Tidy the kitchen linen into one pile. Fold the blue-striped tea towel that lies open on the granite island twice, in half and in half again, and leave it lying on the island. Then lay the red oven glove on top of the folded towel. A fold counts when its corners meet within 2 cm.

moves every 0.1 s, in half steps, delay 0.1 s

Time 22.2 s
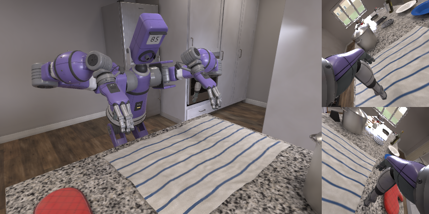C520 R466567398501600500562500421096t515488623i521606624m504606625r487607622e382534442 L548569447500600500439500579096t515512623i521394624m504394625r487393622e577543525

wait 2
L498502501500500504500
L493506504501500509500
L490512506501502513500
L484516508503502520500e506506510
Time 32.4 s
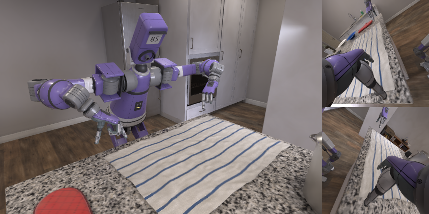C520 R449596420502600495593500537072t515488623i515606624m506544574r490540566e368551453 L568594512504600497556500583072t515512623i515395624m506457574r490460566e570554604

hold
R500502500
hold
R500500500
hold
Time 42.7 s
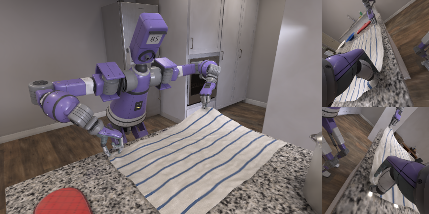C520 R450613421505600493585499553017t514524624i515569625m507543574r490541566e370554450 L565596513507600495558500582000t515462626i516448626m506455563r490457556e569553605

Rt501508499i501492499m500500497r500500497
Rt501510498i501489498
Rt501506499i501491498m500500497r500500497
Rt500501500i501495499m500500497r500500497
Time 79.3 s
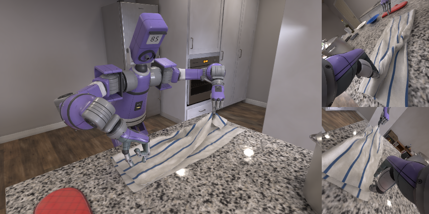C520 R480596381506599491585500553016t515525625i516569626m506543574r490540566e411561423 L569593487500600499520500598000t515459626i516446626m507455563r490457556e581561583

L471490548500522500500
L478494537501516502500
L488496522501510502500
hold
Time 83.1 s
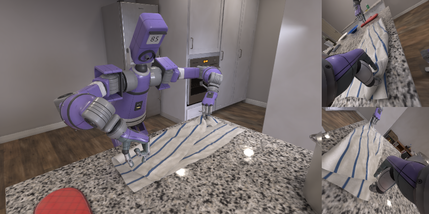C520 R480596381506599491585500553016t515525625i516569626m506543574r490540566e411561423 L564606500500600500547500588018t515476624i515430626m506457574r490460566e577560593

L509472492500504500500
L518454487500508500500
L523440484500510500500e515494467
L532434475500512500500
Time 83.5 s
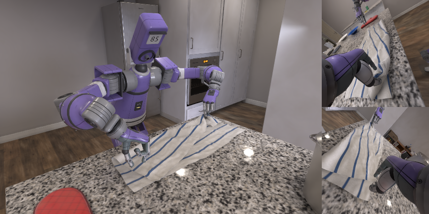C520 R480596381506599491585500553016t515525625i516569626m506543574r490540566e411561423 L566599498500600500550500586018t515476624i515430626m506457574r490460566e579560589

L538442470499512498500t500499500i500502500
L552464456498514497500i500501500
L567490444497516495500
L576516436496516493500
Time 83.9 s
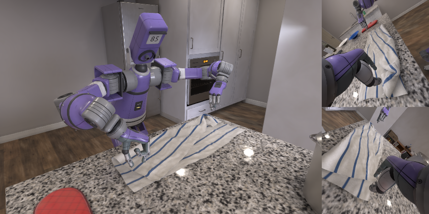C520 R480596381506599491585500553016t515525625i516569626m506543574r490540566e411561423 L575589491501600499558500581016t515475624i515431626m506457574r490460566e583562577

L576530434495516492500
L569532441495514492500e509510431
L560530449495512492500
L547522462496508493500
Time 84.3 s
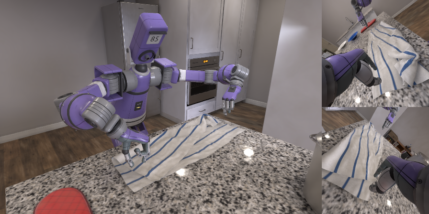C520 R480596381506599491585500553016t515525625i516569626m506543574r490540566e411561423 L590595478505600495567500574016t515475624i515431626m506457574r490460566e585564562

L531514474497506495500
L515506486
hold
hold
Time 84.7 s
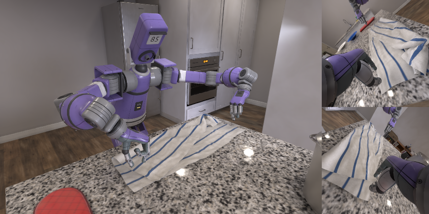C520 R480596381506599491585500553016t515525625i516569626m506543574r490540566e411561423 L596597473507599493570500572016t515475624i515431626m506457574r490460566e585565557

hold
R501512494500498500500 L505510497500504500500
R503524489500494500500 L508522495500508500500
R504536483501490502500 L514534492500512500500
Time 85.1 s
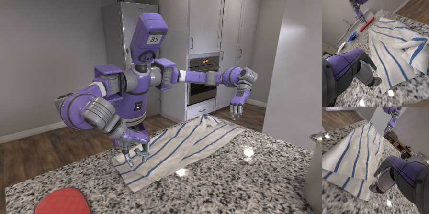C520 R481598381506599491584500554016t515525625i516569626m506543574r490540566e413562423 L596598472507599493571500571016t515475624i515431626m506457574r490460566e585566555

R504540481501488502500 L518538491500516500500
R504544481500486500500 L519540488500516500500
R504544481500486500500 L517540489500516500500
R502534485500490500500 L512532493500512500500
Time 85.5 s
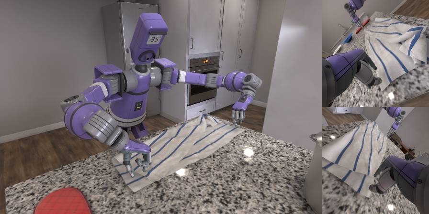C520 R481606377507599492579500561016t515525625i516569626m506543574r490540566e421564421 L600606470506599492578500563016t515475624i515431626m506457574r490460566e584569549

R501526490e516500499 L508526495
R500522496498498501500 L503522498
R499518498 L502520499499502498500
R500518500 L501518502
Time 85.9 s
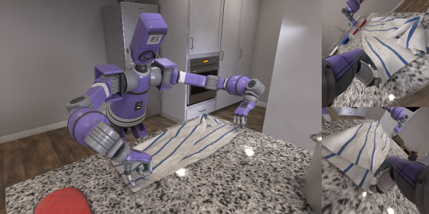C520 R482612375506599492577500564016t515525625i516569626m506543574r490540566e423565421 L601612469506599492581500559016t515475624i515431626m506457574r490460566e583570547

R500516500 L502514499500500500500
L500510500
R500508500 L500508500
hold
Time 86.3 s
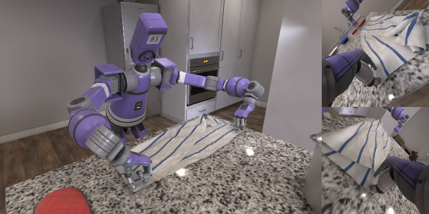C520 R482613375507599492577500564016t515525625i515568626m506543574r490540566e423566421 L601613469506599491581500559016t515475624i515431626m506457574r490460566e583571547

Ri499501500
hold
Li499501500
Rt501504500i500498500 Lt500497500i499504500
R502508499t500506500i500495500 L499508498t500495500i500506500
R503508501 Li501506500
R503508501t500505500i500494500 L498508497t501495500i501507500
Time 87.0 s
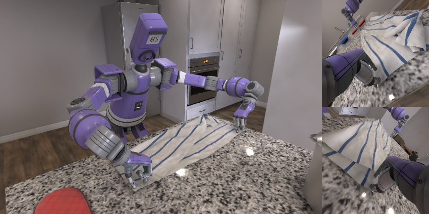C520 R482613376507599492577500564011t515529625i515566626m507543574r490540566e423566421 L601613469506599491581501559011t514471624i515434626m506457574r490460566e583571547

R503508501t501505500i501494500 Lt501496500i501508500
R503508501t501505500i501494500 L498508497t500496500i501508499
R503508501t500505500i501493500 Lt500496500i501509499
Rt500505500i501493500 L499510498t500496500i501509499
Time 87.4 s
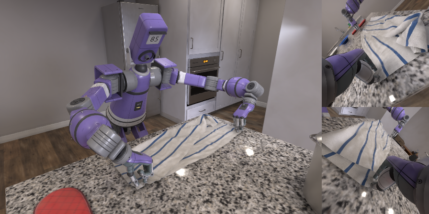C520 R483613376507599492577500564003t515534625i515561626m507543574r490540566e423566421 L600613469506599491581501559003t515467624i516441626m506457574r490460566e583571547

R502510499t500505500i501492500 L499508498t500495500
R502510499t500505500i501491499 L498508497t500495500i501508499
R503510501t500506500i502490498 L498510497t500495500i501508498
R503510501t500506500i502490497 Lt500495500i501507498
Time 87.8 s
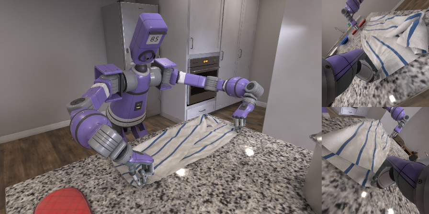C520 R483613377507599492577500564000t515539625i516554626m506543574r490540566e423566421 L600613468506599491581501559000t515462625i516447626m506457574r490460566e583571546

Rt500507500 L497508499t500494500i501506498
Li500503499
Rt501506497i500496499 Lt501490496i501508497m500500499r500500499
R502510499t502514495i502488496m500500497r500500498 Lt502484494i502514495m500500497r500500497
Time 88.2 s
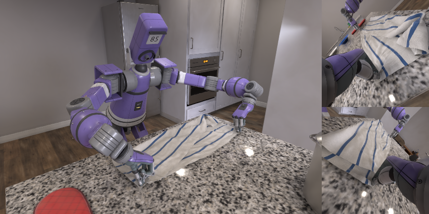C520 R483613377507599492577500564000t514541626i517552626m506543574r490540566e423566421 L599613468506599491581500559000t514462626i516448626m506457574r490460566e583571547

R502508499t503520492i503481492r500500497 L500508496t503480492i503518493
R503500501t503520493m500500497 L498500497m500500497r500500497
R503490501m500500497r500500497 L498490497m500500497r500500497
R503478501m500500497r500500497 L498478497m500500497r500500497
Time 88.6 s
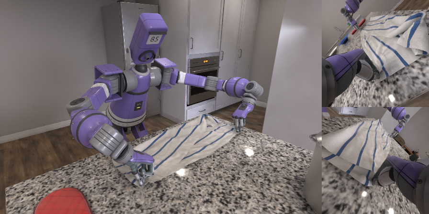C520 R484613377506599492577500564000t512542625i518550625m506543571r490540563e423566421 L599612468506599492581500559000t513459625i519451625m506456570r490460562e583571546

R502470503499500498500m500500497 L497470499t503481493i501517492m500500497r500500497
R500464504498500497500m500500497r500501497 L496464500499498498500t505485495i501513494m500500497r500500497e504478510
R499460506496502498500m500500497 L497460502496498498500t506484495i501515493m500500497
R498454504495504496500m500500497r500501497 L495454503495498496500m500500497r500499498
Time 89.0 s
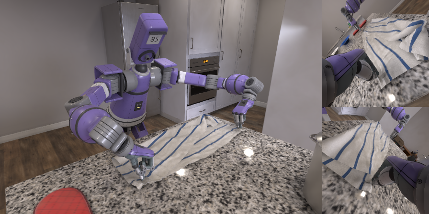C520 R484606377508599490577500564000t512543625i518550625m507543567r490541559e420563421 L599605468507599490580500560000t508456624i517453624m506456566r490460558e584567548

R499452506494504494500t504508497i500493498m500501498r500501498 L495452503492496495500t508487496i502509496m500500497
R498458504495504496500m500501500r500501500 L496458505t506501501i499497501m500500502r500499501
R498470504496502498500t504507497i500494498 L498468504496498498500m500500505r500500504
R498484501499502498500t503504498i501498499m500500502r500500502 L498484501t506494498i500505498m500499502r500500501
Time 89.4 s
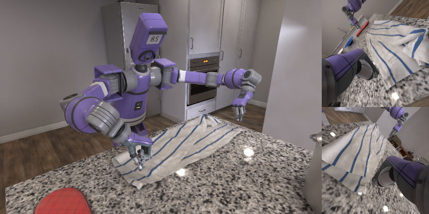C520 R484597378510599487579501562000t512542625i517551625m506544565r490542558e416561422 L598597468510599487579500561000t510458624i517449626m506457567r490459559e584565551

Rm500499503r500499503 L500494500t505496499i500503499m500500501r500500501
Rt502503499i500499500m500499504r500499503 Li501503499m500500501r500500501
R501500502t502502499i500503500m500500505r500499504 Lt505496499
Rm500500504r500499504
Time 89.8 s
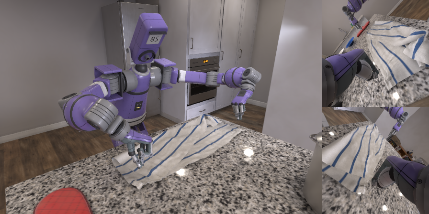C520 R484596378510599486579500561000t513539625i517550625m506543570r490541562e416561422 L598596468510599487579500561000t510457624i517449625m506456569r490459561e585565551

R500500500t502503499i500501500m500500503
Rm500500502r500500502
Rt502504499 Li501503499
Lt504497498m500500499
hold
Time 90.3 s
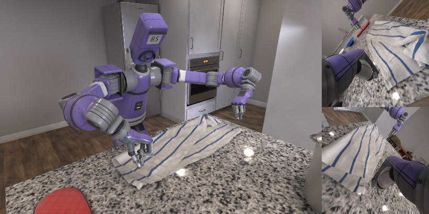C520 R484596378510599487579500561000t513539625i518549625m506544573r490541565e416561422 L598596468510599487579500561000t510457624i518449625m506456569r490459561e584565551

Li500502499
Lr500500499
Ri500502501
Lt503497499
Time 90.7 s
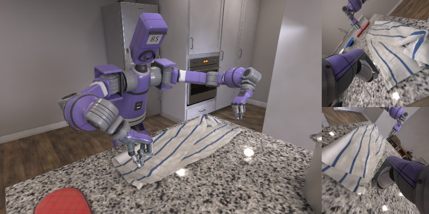C520 R484596378510599487579500561000t513539625i518549625m506544573r490541565e416561422 L598596468510599487579500561000t511458623i518450625m506456568r490459560e584565551

hold
Rt502506498i501498499m500500499r500500499
Rt502506498m500500498r500500498 Li501501500
R500506500t502503499i500500499 L500506500t503501500i501498501m500500501r500500501
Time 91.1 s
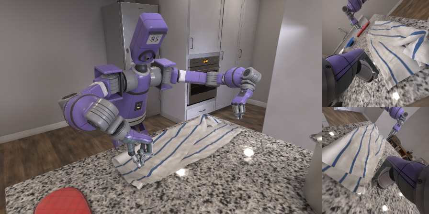C520 R484596378510599487579500561000t513540624i519549625m506544572r490541564e416561422 L598596468510599487579500561000t511458623i519450625m506456568r490459560e584565551

R502516499504500502500t501494500i499510502m499500500r501500500 L501516497504498502500t503512501i499488502m500500503r500501503
R502524499506500506500t501485500i498522503m500500502r500500502 L501526497506498506500t502522501i499478502m500500505r500501505
R503528498508500505500t501484500i498523502m500500503 L502530496508500505500t501522501i497477500m500500505r500501505
R501528497508500505500i497519500r500500502 L502528496508502505500i498486499
